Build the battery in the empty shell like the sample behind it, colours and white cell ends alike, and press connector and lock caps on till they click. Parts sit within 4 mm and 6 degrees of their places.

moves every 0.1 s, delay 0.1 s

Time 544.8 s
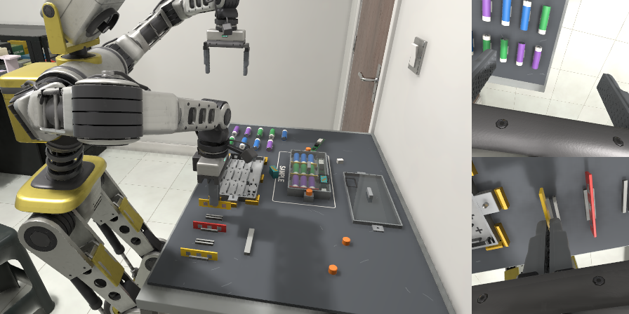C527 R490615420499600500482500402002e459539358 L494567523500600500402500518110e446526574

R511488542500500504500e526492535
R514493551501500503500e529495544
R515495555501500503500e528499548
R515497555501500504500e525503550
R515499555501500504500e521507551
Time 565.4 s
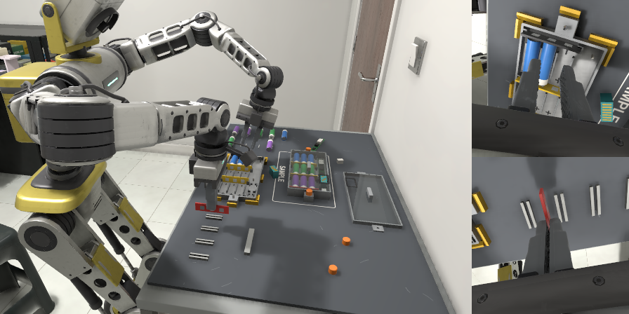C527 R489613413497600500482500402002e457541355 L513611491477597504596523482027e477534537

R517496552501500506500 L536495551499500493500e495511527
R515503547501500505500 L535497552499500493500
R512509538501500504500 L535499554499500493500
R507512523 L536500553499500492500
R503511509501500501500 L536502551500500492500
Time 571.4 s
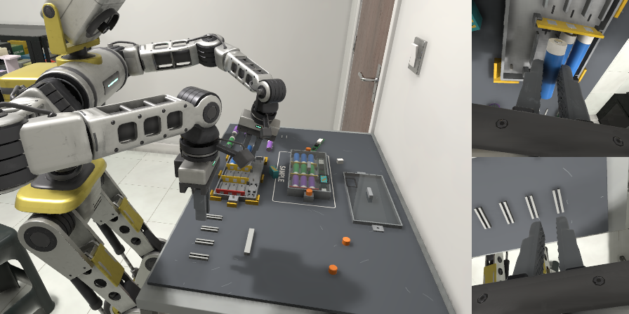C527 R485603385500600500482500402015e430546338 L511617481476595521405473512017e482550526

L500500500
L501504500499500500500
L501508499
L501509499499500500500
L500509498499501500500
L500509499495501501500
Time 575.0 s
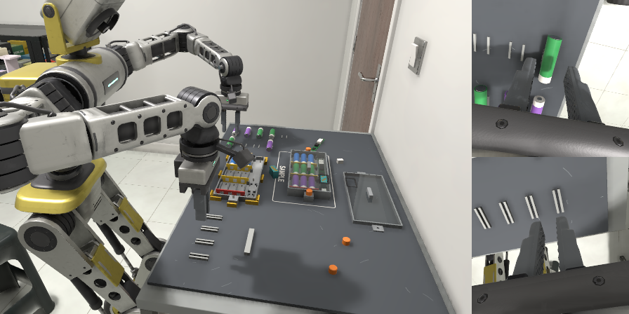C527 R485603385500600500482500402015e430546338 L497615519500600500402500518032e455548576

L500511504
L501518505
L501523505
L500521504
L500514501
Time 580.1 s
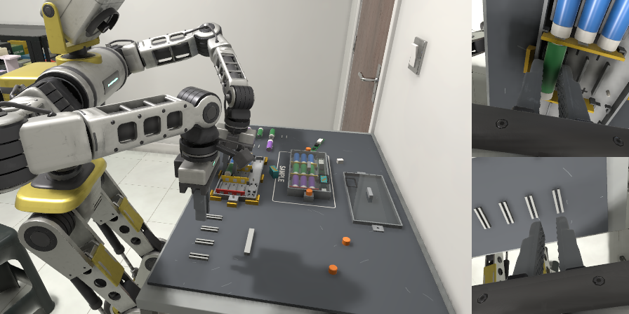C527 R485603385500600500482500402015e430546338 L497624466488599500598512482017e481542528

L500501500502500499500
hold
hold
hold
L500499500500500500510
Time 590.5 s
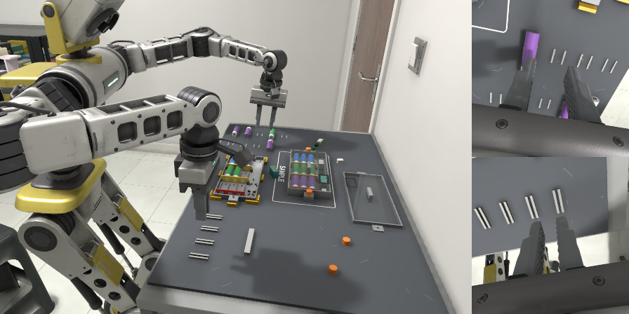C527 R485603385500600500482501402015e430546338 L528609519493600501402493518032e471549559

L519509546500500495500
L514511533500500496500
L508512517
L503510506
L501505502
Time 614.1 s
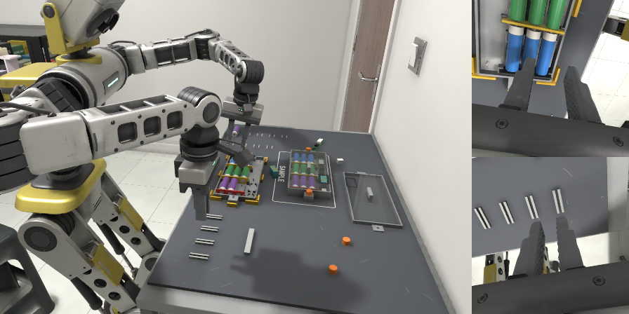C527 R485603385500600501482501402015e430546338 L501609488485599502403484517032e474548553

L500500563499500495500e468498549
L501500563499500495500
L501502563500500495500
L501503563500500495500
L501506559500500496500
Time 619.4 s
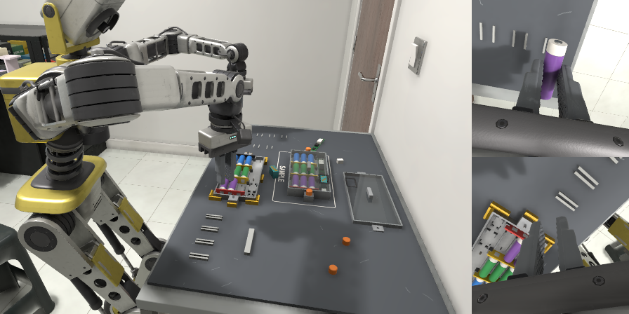C527 R495603418500600500423500436015e458534358 L502610546500600500402500518017e442553585

B500500490
B500500479
R499500499500501500500 L501500499 B500500467
B500500456
R500500499 B500500447
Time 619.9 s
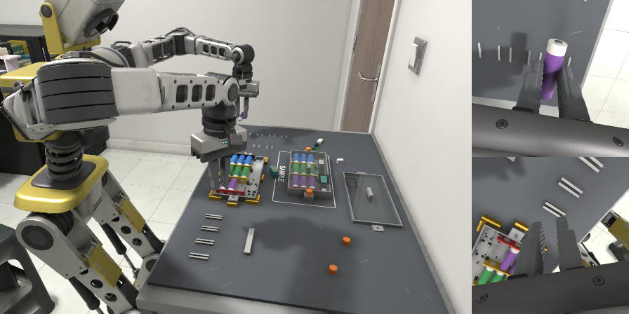C527 R490603408500600500417500445015e447534352 L510610535500600500404500528017e453553580

R500500499 L500499499 B500500439
B500500433
B500500428
B500500425
R499500500 B500500423
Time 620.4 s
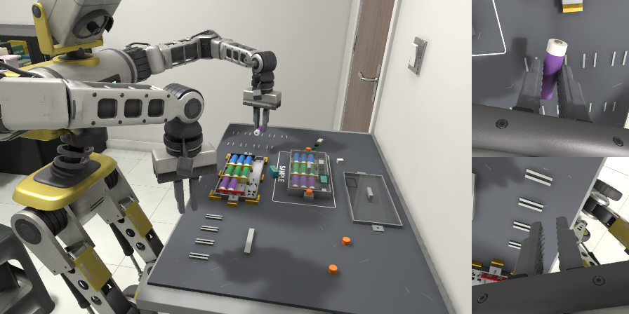C527 R473603385500600500405500468015e416534343 L525610503500600500414500552017e482553561

B500500423
B500500426
L500500500 B500500430
B500500435
B500500442
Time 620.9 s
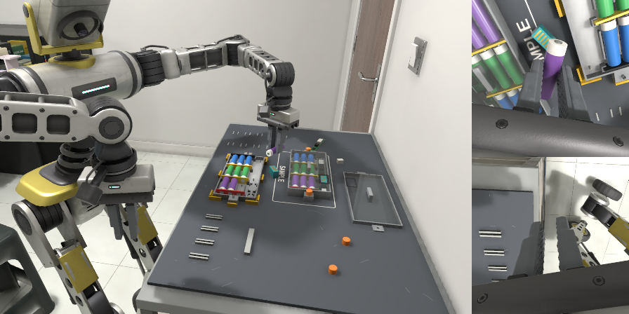C527 R448603367500600500400500495015e382534342 L530610466500600500432500573017e506553533

B500500451
R501500500 B500500460
L500500501 B500500470
B500500482
R501500501 B500500493
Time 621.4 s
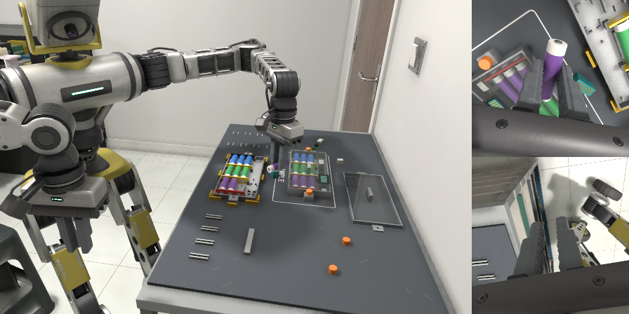C527 R434603361500600500400500509015e365534345 L529610447500600500443500582017e514553517

L501500501
hold
hold
hold
L496500500502496500500
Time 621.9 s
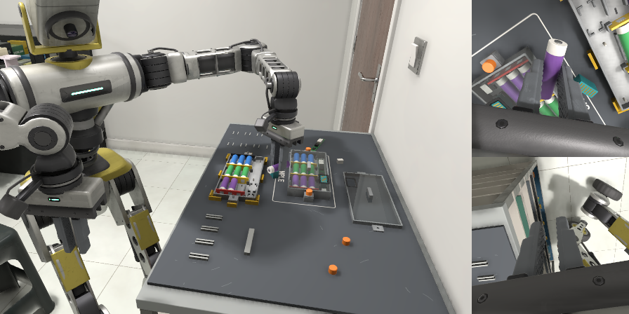C527 R434603361500600500400500509015e365534345 L530610447500600500443500582017e514553518

L491501501504491500500
L482503501507483501500
L474504501510474503500
L467505501512467505500
L462506501513464506500
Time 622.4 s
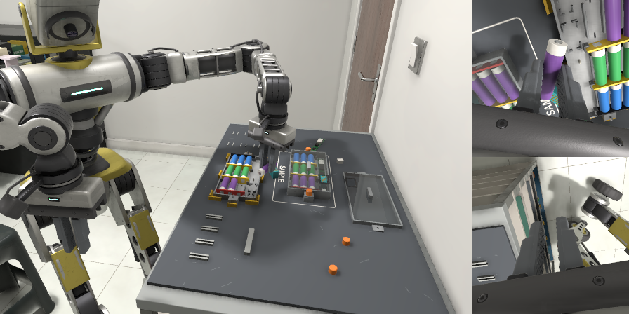C527 R434603361500600500400500510015e365534345 L518612447493599514416487553017e516552512

L464507500512467507500
L471508499509474507500e502500491
L482510500505483505500
L491510500502492502500
L497506500500497501500
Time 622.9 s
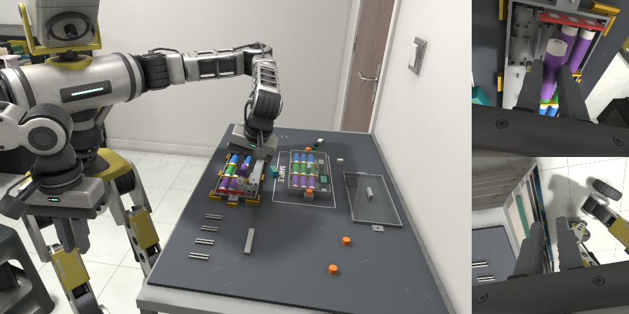C527 R434603361500600500400500509015e365534345 L505617447476595522404473512017e517553507

hold
L500500500
hold
L500501499
L501504497
L500507496
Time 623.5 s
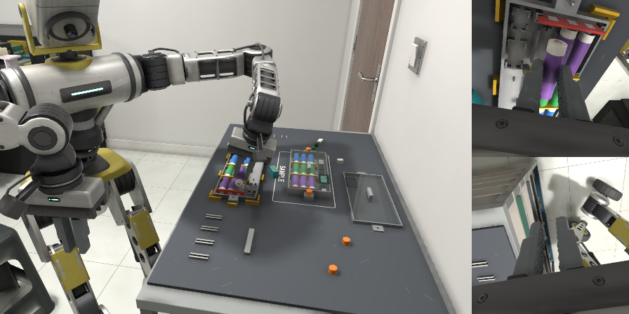C527 R434603361500600500400500510015e365534345 L505618447476595521404473512017e517554506

L500509496499501500500
L500510497
L500509498495500501500
L500507500490500502500
L500505501488500502500
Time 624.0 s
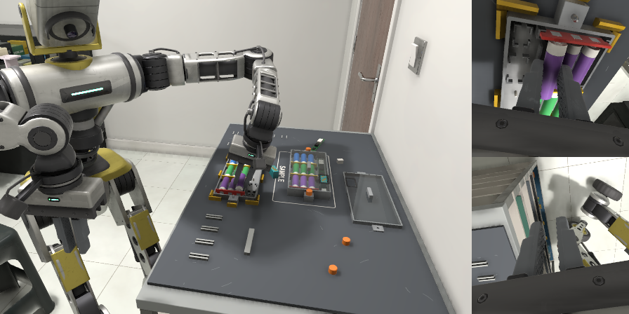C527 R434603361500600500400500510015e365534345 L505622445475595516405473514017e517556509

L500504501490500502500
L500502500494500501500
hold
hold
L500500500500500500510
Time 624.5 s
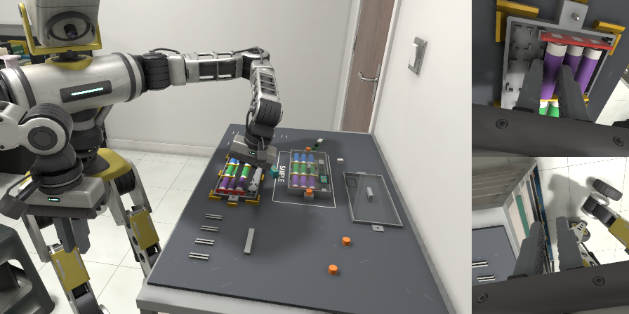C527 R434603361500600500400500510015e365534345 L505624446473596504405473517017e515557514

L500500500500500500505
hold
hold
L500499500
L501494500
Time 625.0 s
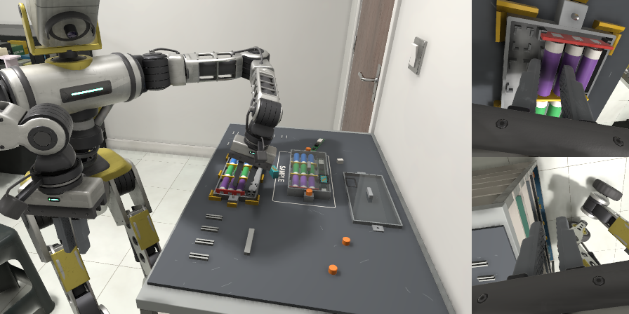C527 R434603361500600500400500510015e365534345 L505624446473596504405473517022e515557514

L502487500
L507479502500499500500
L514473505500497499500
L526477512500495498500
L537485518500492497512
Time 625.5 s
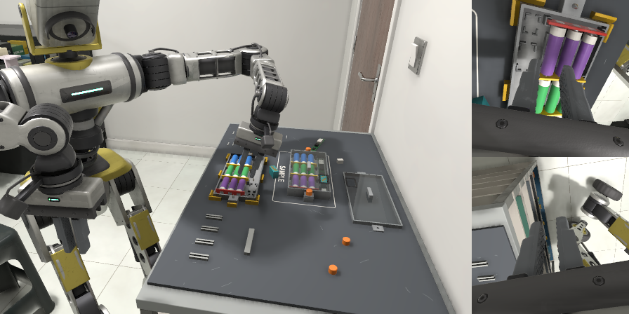C527 R434603361500600500400500510015e365534345 L511613448474597503404474513022e514555518

L546491524500490495500
L551494527500489494500e493497516
L552495528500488494500
L552495528501488495500
L553497528501489495500
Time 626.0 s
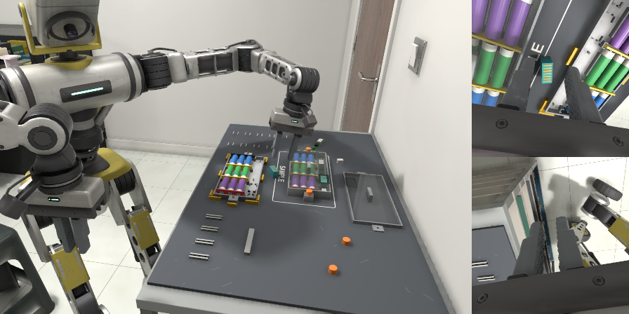C527 R434603361500600500400500510015e365534345 L539609463483599498402483492034e511554526

L553499528501489494500
L552500529502488494500
L552501528502488494500
L552503527502489494500
L552504527502489494500
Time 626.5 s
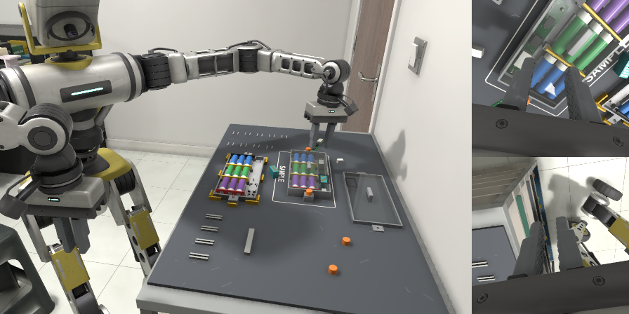C527 R434603361500600500400500510015e365534345 L568609479493600498405493471034e513555522

L545507524502490495500e508497476
L536511519502492496500
L523512511502495496500
L511512505
L504507501
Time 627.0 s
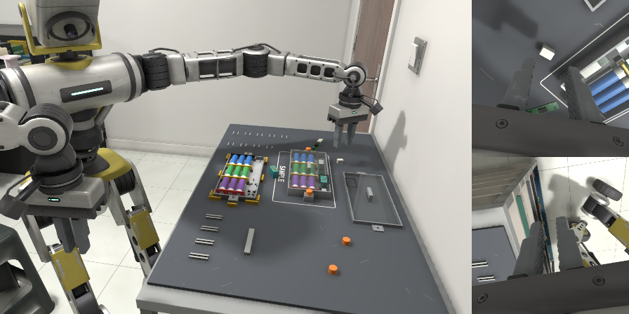C527 R434603361500600500400500510015e365534345 L584614488500600501409500459034e516556512

hold
hold
L500500500
hold
L500503500500503500500
L500506500499508500500
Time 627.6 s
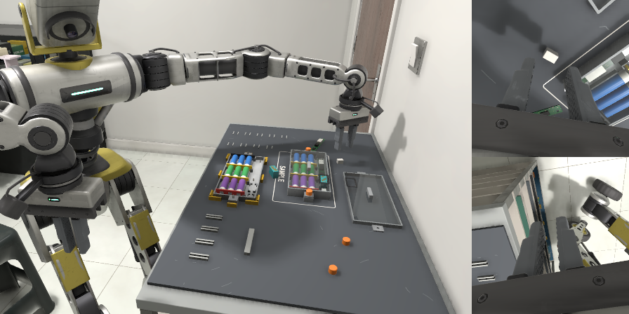C527 R434603361500600500400500510015e365534345 L584615488500600501409500459034e516556511

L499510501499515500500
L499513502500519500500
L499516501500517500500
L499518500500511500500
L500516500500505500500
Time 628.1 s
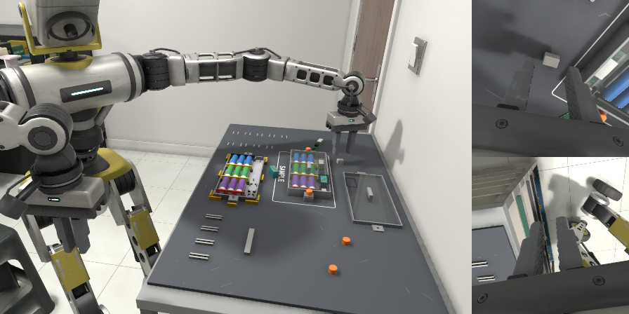C527 R434603361500600500400500509015e365534345 L584622488500600500401500486034e516559512

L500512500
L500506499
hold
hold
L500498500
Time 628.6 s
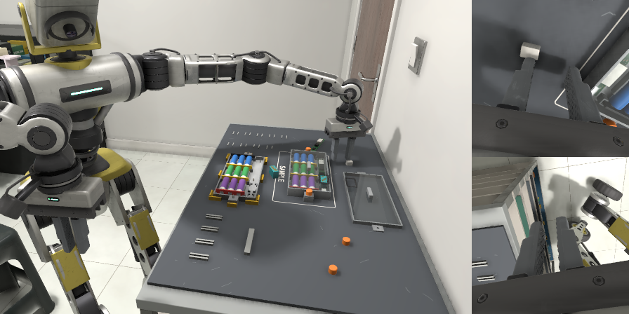C527 R434603361500600500400500509015e365534345 L584625488501600500401501488034e516560512

L501490499
L506481497500501501500
L512477494
L513483494500501501500
L511493496
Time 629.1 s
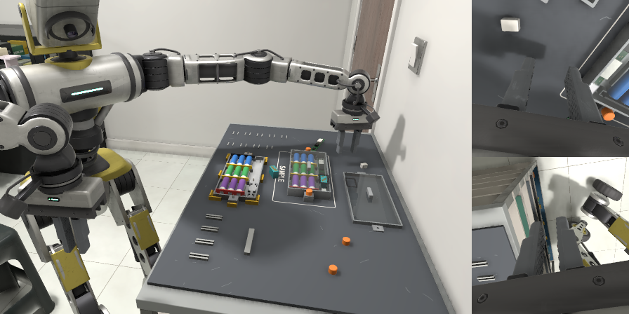C527 R434603361500600500400500510015e365534345 L588617486499600500401499490034e518558502

L507497497500501500500e502506456
L504498498e500504470
L501499499e499502488
hold
hold
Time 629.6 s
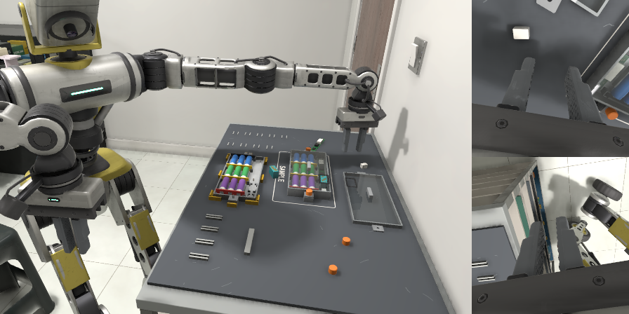C527 R434603361500600500400500509015e365534345 L590616485499600500400499491034e518560489

hold
hold
L500499506500497500506e501496517
L498498513500493500500
L494497523500486500500
L490496532500479500500
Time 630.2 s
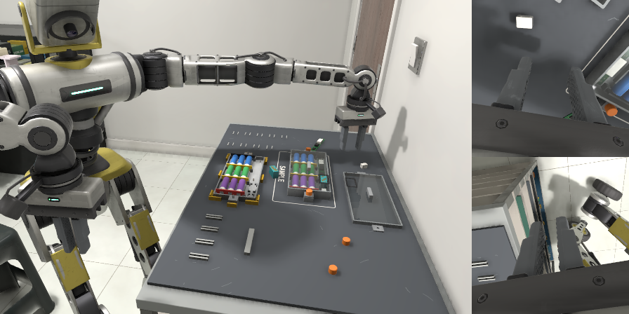C527 R434603361500600500400500510015e365534345 L589615491499600500402499479040e518557502

L486494542500472500500
L484493549500467500500
L483494551500466500500
L484495550500467500500
L487499543501471500500
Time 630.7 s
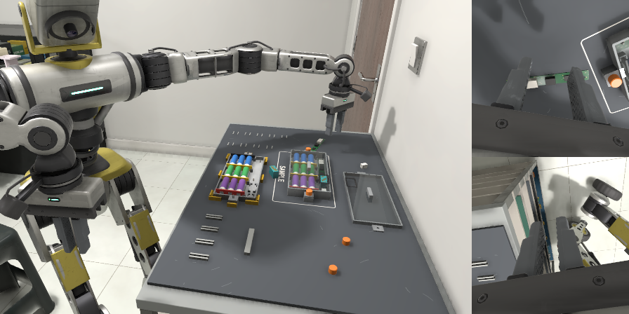C527 R434603361500600500400500510015e365534345 L580612517500600500431500428040e509556529

L490504533501477500500
L494508520500486500500
L497510509500494500500
L499506503
hold
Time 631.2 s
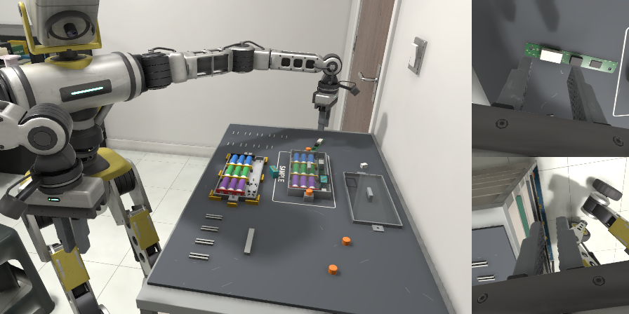C527 R434603361500600500400500510015e365534345 L577615527500600500450500414040e506557535

L500500500
hold
L500501499
L499506499
L498512500
L498518500
L498522500
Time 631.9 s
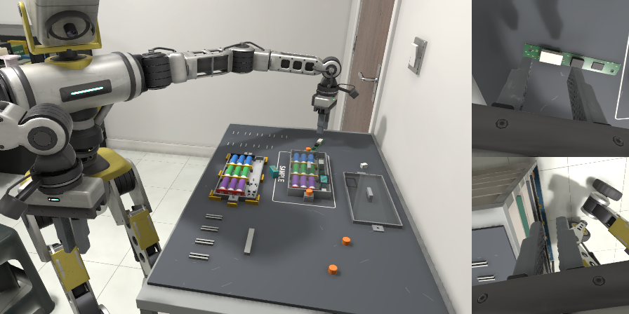C527 R434603361500600500400500510015e365534345 L577619527500600500449500414040e505558536

L499520500
L500514500
L500507500
hold
hold
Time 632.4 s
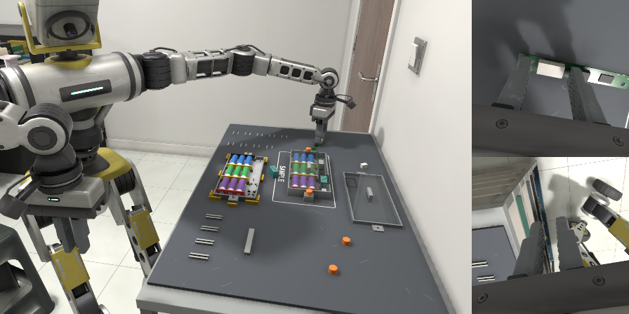C527 R434603361500600500400500510015e365534345 L576626527500600500449500414040e506559535

L500504500
L500505500500500500484
hold
hold
hold
L499505501
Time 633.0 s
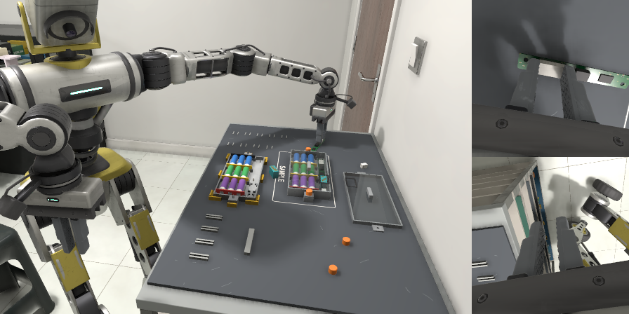C527 R434603361500600500400500510015e365534345 L577626526501600500449500414025e506559535

L499500501
L499493501
L497480498500499500500
L491472493500498500500
L480477484500496500500
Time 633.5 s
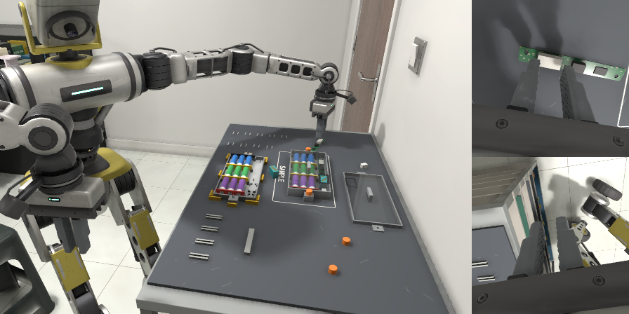C527 R434603361500600500400500510015e365534345 L575618525500600500451500413024e504558538

L469485475500495501500
L461490468500493501500
L456493464500492500500e482506518
L454496463500492500500e484507514
L454497463499492501500e487506510
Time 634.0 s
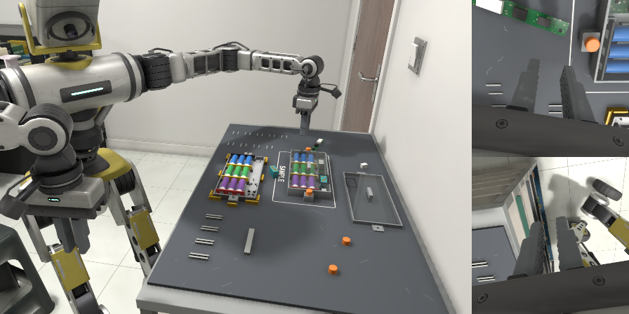C527 R434603361500600500400500510015e365534345 L554613508501600501462501408024e494561549

L453499463499492501500e492503507
L453501463500492501500e495501504
L454503463500492501500e500501500
L455504463499492501500
L460508467499493501500
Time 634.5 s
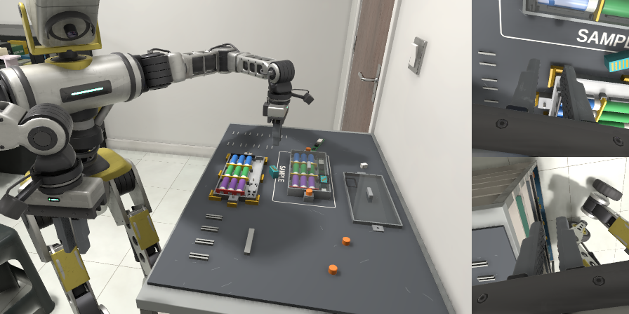C527 R434603361500600500400500510015e365534345 L528613488501600500476501403024e492562551

L468511474499494501500
L480513484
L490512492500499501500
L496507497
hold
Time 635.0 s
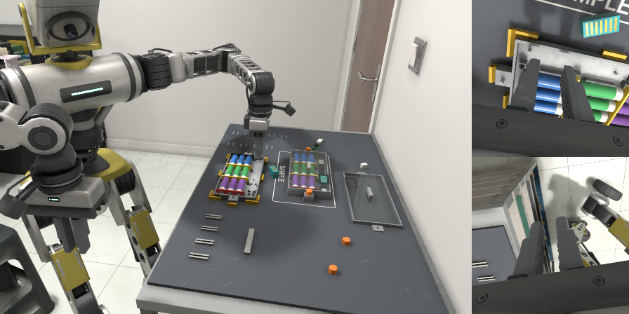C527 R434603361500600500400500509015e365534345 L519619480500600500482500402024e495561548

hold
L505500504500501500508
L511499509
L520497516500503500500
L529496523500505500500
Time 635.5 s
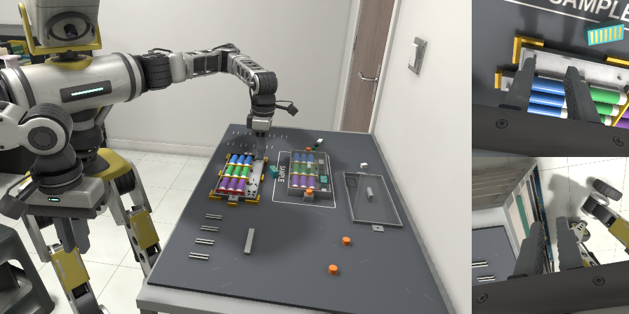C527 R434603361500600500400500510015e365534345 L523618484500600500480500402032e493561550

L538495529500507500500
L544494534500508500500
L545493536500508500500
L545493536500508500500
L546494536500508499500
